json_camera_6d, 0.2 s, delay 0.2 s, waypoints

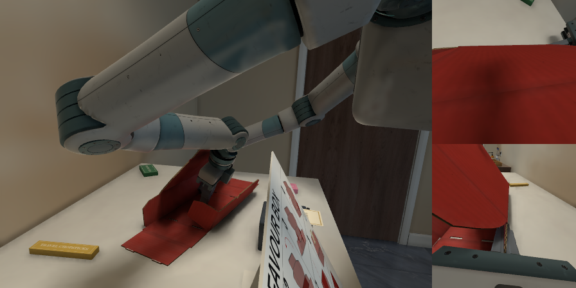R -58 157 955, -41 62 -67, -87 -6 48, 3. L -36 174 823, -28 77 58, 48 -41 78, 0. Base. Camera 393, 2 -97 -23
{"right": {"position": [-0.058, 0.157, 0.955], "rotation": [-0.260, -0.784, -0.564, -0.873, -0.059, 0.485], "gripper": 0.003}, "left": {"position": [-0.036, 0.174, 0.823], "rotation": [-0.834, -0.492, 0.250, 0.477, -0.414, 0.776], "gripper": 0.000}, "base": [0.000, 0.000, 0.000]}

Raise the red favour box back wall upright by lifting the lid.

{"right": {"position": [-0.058, 0.165, 0.958], "rotation": [-0.258, -0.774, -0.578, -0.872, -0.070, 0.484], "gripper": 0.000}, "left": {"position": [-0.050, 0.135, 0.788], "rotation": [-0.860, -0.453, 0.233, 0.465, -0.510, 0.724], "gripper": 0.000}, "base": [0.000, 0.000, 0.001]}
